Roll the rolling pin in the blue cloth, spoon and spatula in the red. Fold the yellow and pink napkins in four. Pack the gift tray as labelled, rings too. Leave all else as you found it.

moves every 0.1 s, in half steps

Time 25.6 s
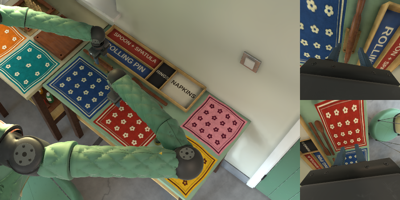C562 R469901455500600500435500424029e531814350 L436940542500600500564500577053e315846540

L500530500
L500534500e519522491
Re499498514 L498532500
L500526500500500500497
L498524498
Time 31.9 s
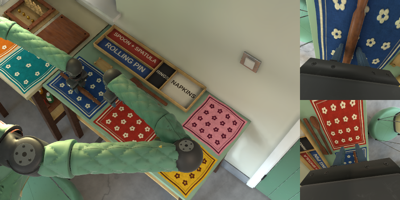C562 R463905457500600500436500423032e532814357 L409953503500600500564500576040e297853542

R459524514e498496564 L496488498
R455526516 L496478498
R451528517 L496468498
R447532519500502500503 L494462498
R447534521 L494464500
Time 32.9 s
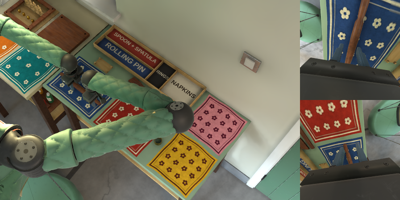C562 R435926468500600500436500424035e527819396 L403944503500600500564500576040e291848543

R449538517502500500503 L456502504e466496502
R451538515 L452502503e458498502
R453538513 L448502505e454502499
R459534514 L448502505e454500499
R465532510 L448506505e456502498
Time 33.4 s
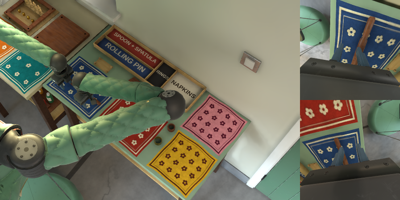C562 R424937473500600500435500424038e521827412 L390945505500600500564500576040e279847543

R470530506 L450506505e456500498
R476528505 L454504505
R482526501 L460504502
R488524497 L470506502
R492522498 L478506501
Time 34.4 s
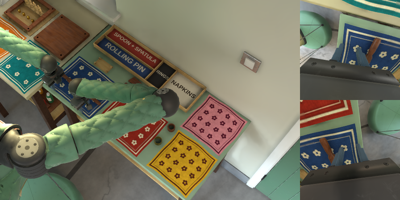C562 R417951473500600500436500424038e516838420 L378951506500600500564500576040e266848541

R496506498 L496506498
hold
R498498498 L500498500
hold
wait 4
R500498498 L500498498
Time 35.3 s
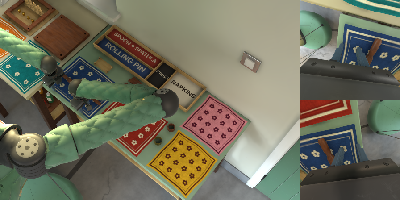C562 R417952473500600500436500424038e516839421 L378952506500600500564500576040e266849541

Re498492508
hold
hold
L498498498
hold
R500500498 L500500498
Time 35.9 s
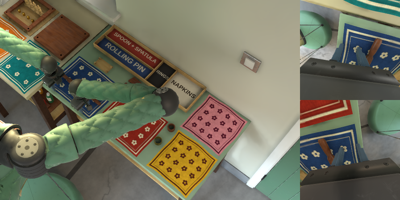C562 R417952473500600500436500424038e516838421 L378952506500600500564500576040e267849541

R500504500 L500504500
R500506500 L500506500
R500508500 L500508500
R502508502 L500508500
R502506502 L498506500
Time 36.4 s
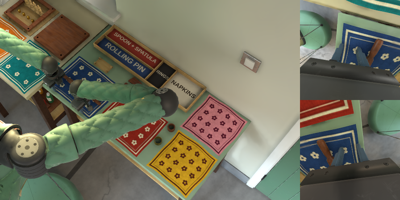C562 R418954473500600500436500423039e515839421 L378954506500600500564500576040e267850541

R500504500 L498506500
R500506500
hold
hold
R502504502500500500497 L500504500500500498495
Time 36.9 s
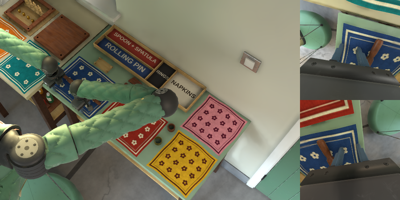C562 R418954473500600500436500423039e515839421 L378954506500600500564500576040e267850541

R502502502500500500504 L502502502
R504502502500500498504 L502502502502500500494
R502502502500500498504 L502502502502500500494
R502502502 L502502502
R502502502502500500506 L502502504500500500494
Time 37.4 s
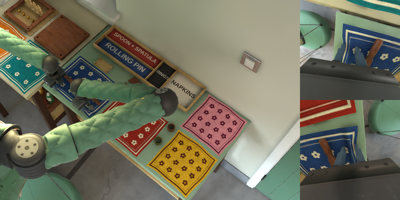C562 R418954474500600500436500423024e515839422 L379954507500600500564500577026e268850541

R504502502
R504502502500500500505 L500502502500500500494
R504502502 L502502502
R502502502500500498506 L502502504502500500496
R502502502
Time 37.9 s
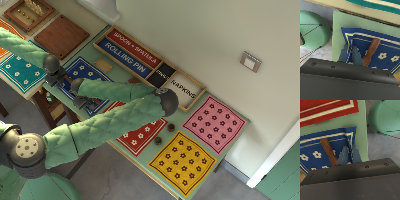C562 R419954475500600500436500423016e516839421 L380954508500600500565500576016e269850541

R502502502 L500502502
hold
R502502500
hold
hold
R502502502500500500504 L500502502500498500494
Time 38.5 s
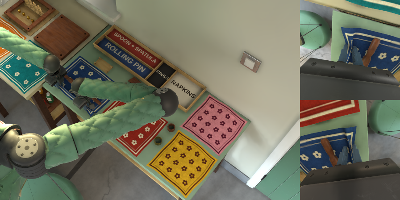C562 R420954476500600500436500423016e516838421 L380954508500600500564500576016e269850541

R504500504 L500502504
R504500504502500500504 L502502504
R504500504 L502502504500500500496
R504500502500500498504 L502502504e508498502
R504500502 L500502502500500500497
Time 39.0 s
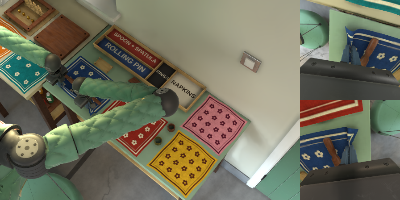C562 R421954477500600500436500423002e516838421 L381954510500600500564500577005e270850542

R502500502500500500504 L500502502
hold
hold
L496504500500500500497
hold
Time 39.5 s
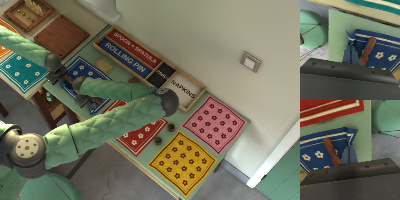C562 R421954477500600500436500423002e516838421 L382954510500600500564500577002e270849542

R498498500 L496500500
R500494500 L498498500
R500490500 L498492500
R500484500 L500486502502500500504
R500482500 L500484502
R500484500 L500484502500500500500
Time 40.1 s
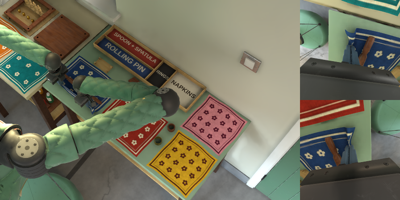C562 R421951478500600500436500423002e516837420 L382951511500600500564500577002e270848542

R502484502498500502500 L500484502496500502500
R502486504494500506500 L502486504494500506500
R504488504492500508500 L504486504492500508500
R506488504490500507500 L504488504490500507500
R504488504490500507500 L504488506490500507500
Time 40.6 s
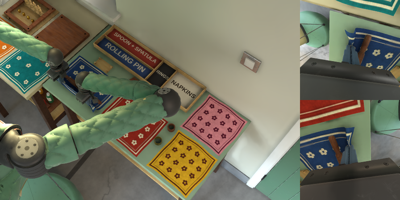C562 R423948479495600494436492423002e517835419 L383948512495600494564508576002e271846543

R504488504489500509500e496492508 L504488506489500509500
R506488506485500511500e498496506 L506488506487500511500
R506488506483500513500e498504504 L506488506483500515500
R508490508481500515500 L505490510481500517500
R508492508479500517500 L507490510481500517500
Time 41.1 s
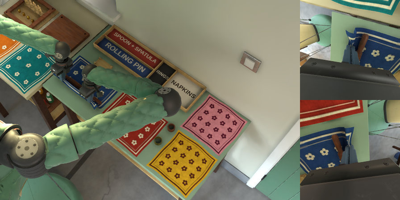C562 R424945481484597480438475426002e518833419 L385946514484597480562526574002e278846543

R508494508479500519500 L508492508479500517500
R506494508479500517500 L506494508479500517500e548512499
R506496506481500517500 L506498508481500517500
R506498506481500517500 L504498508481500517500
R506500506481500515500 L504500506481500517500
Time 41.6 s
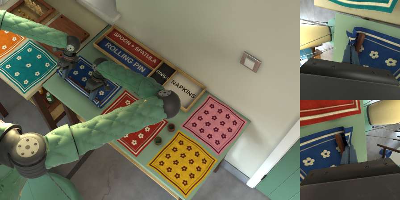C562 R427945484468587462445450433002e517839419 L387945517469587462556550567002e287848543

R504498506481500515500 L504500506483500515500
R504500506481500515500e485528521 L504500506483500515500
R504500504481500513500 L502500506483500515500
R502500502483500513500 L502500504483502513500
R500500500487500511500 L500498502487502511500
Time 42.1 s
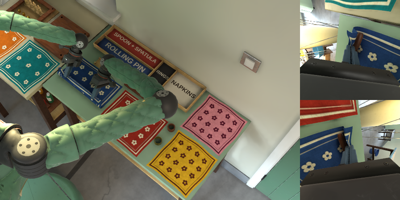C562 R428945486457574448453432443002e515844421 L389946519457574448548567556002e296853542

R500498500494500506500 L498496500494500506500
L498496498498500502500
R496496498
hold
hold
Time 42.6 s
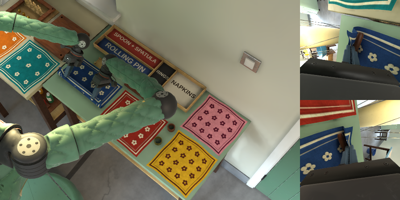C562 R428945486455571446454430445002e514846422 L389945519455571446546571554002e298854541

hold
R498500498 L496500500
R498500498 L496500502
hold
hold
hold
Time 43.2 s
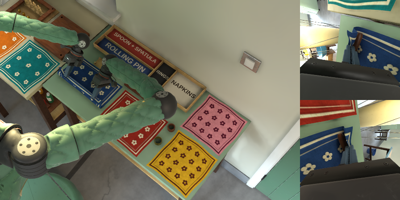C562 R428946486455571446454430445002e514846422 L389946519455571446546571554002e298854541

R500498500496500502500 L498498500498500502500
R502498502494500504500 L500498502496500504500
R504500504494500504500 L502500506494500506500e530510494
R504500506494500506500 L504500506494500506500
R504500506494500506500 L504500506494500506500
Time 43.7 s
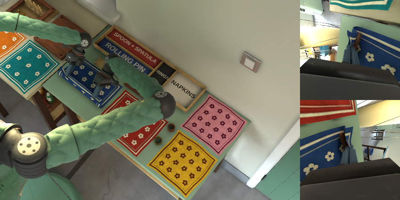C562 R429946487451566443458425449002e513848423 L390946520452566442542575551002e301855541

R506500506494500506500 L504500506494500506500
R504498504494500504500 L502498506494500506500
R502498502494498504500 L500498502496500504500
Re489506517 L498498500
hold
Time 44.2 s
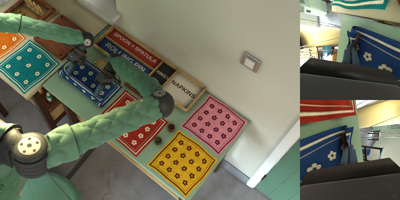C562 R430947488450562440461421453002e512850425 L391947521450562440540578548002e304857540

hold
hold
R500498500 L498500502498500502500
R502500502498500500500 L500500504
R504502504498500502500 L502502504
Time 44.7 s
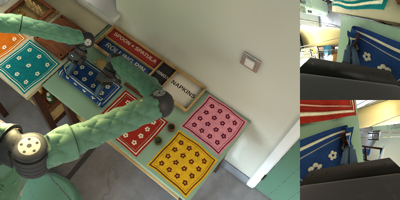C562 R431947489449561439461421453002e512850425 L391947522450561439539579547002e305858539

R504502504498500502510 L504502504500502500510
R502502502498500500506 L502502504498502502506
R502502502500500500512 L500502504500500500512
R502502504 L502502504
R502500506 L502500506
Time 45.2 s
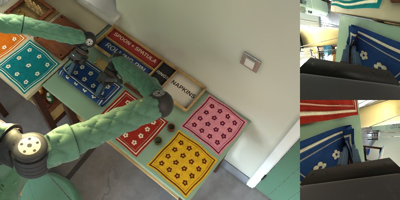C562 R432948490449560439461420454014e511851426 L393948524449561439539580546014e307859539

R504496508502500496500 L504498508502500498500
R507494510506500494500 L507494510506500496500
R509490513508500492500 L509490511508500494500e518492499
R509488513508500492503 L511488513508500492500e516490499
R509486513508500492500 L511486513509500490500e514490501
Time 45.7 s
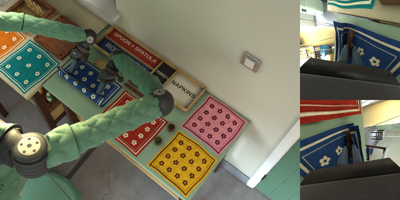C562 R435947494452566443457425449014e511848426 L395947527452566443543575551014e308856539

R511486515508500492504 L509486513509500490504e510492501
R509484513511500491500 L509486515511500491500e506494500
R509482513513500489500 L509484515513500489506
R509482511515500487500 L507482510515500489500
R509480511515500487504e500476508 L507480510515500489500
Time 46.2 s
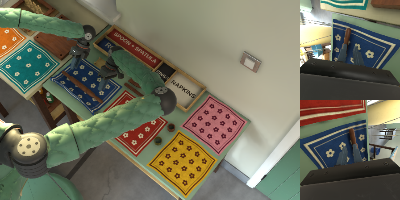C562 R438943497459577451450436441022e513843424 L398943531459577451549564559020e305851541

R506484508513500489500 L506482508513500489500
R504488506511500491500 L504488504511500491500
R500494502 L500494502506500494500
L500496500502500496503
L498498500
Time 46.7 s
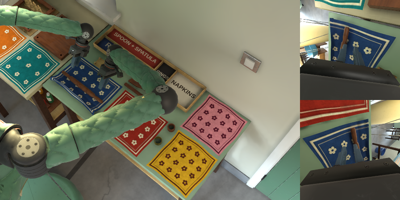C562 R439941499463582456447442438022e514838424 L400941532464582456553557563023e302848542

hold
hold
hold
hold
hold
R496496498 L496496498
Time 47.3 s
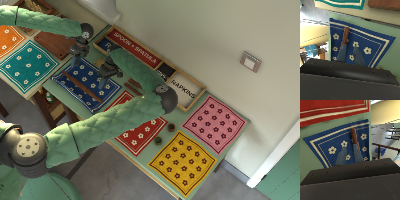C562 R439941499463582456447442438022e514838424 L399941532464582456553557563023e302848542

R496494498
hold
L498498498
hold
R498498498502500498503
R494498498504500496500 L496496496504500498500
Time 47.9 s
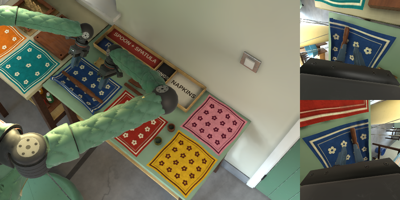C562 R439941498463582456447443437022e515838423 L399941532464582456553557563023e302848542

R490496495508500494505 L495496490508500494504
R484494491510500493500 L493496486511500491500
R481494487511500491500 L489496481511500491504
R475496485513500489500 L487496475513500489500e484492503
R473498482513500489504 L486496471513500489500
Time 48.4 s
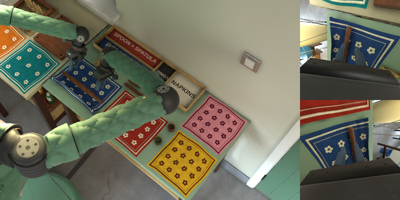C562 R435941496470588464443453432027e516835422 L398941527470588464557547568029e296845543

R471496482513500489500e495486512 L486494469513500489500
R469496482515500487503e493488514 L486496467513500489504
R467496482515500487500e493490514 L486496465513500489500
R469496480513500489500e493492514 L484496467515500489500
R469494482513500491500e493500512 L486498469513500489500
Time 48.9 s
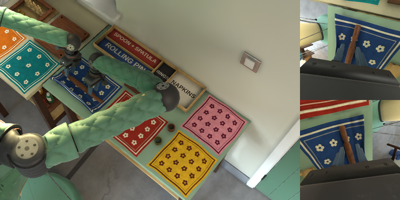C562 R427940491480595476439469427034e516830423 L394940519480595476561531573033e288842544

R471496482513500489503e493502512 L488496471513500489503
R473500484511500489500e491500518 L488498471511500489500
R473502484511500491500e489502519 L488500471511500491500
R471504484511500491500e489500521 L488504469511500491500
R469504484511500491500e489504521 L488506469511500491500
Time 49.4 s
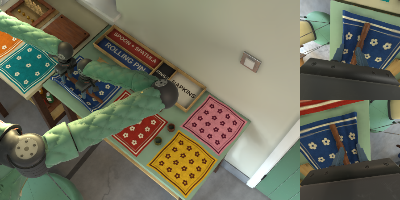C562 R420941487489599487436483425037e514829426 L392941511489599487564517575036e282841544

R471506484511500491500e487510521 L488508469511500491500
R471506484511500491503e487506523 L490508469511500491503
R475508487510500493500 L489508473510500493500
R477506489508498492500 L491506477508500492500
R484504491508500492500 L495502484508500492500
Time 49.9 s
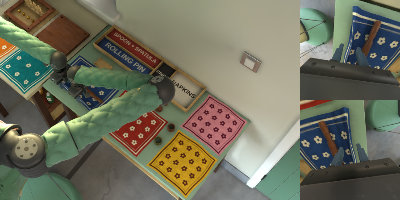C562 R413943484497600496436495423040e511830431 L389944504497600497564504577039e280843544

R488502493508500494500 L495502488506500494500
L496500492504500496500
hold
hold
hold
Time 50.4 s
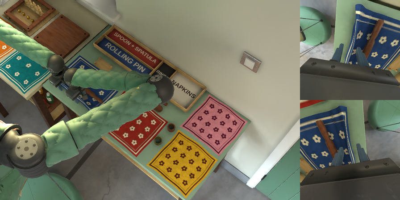C562 R412944483500600500436500423040e511830431 L389944502500600500564500577039e279843544

R498498498500500498500
hold
R498500500 L498500500
R500504500500500500497 L500504502
R502510500 L502510502
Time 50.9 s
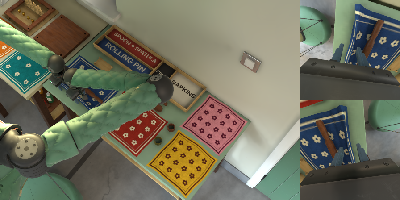C562 R412945483500600500436500423037e510831432 L389945503500600500564500577039e279844544

R504514502 L504514502500500500497
R504514504 L504514502
R502514504 L502514502
R500510502 L502510502
R500506500 L500506502
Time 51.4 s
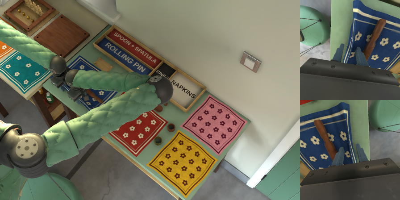C562 R413949484500600500436500423037e510834432 L390949504500600500564500577036e280846543

R500502500 L500502500
hold
hold
R498498498500500500490 L498496498500500500491
hold
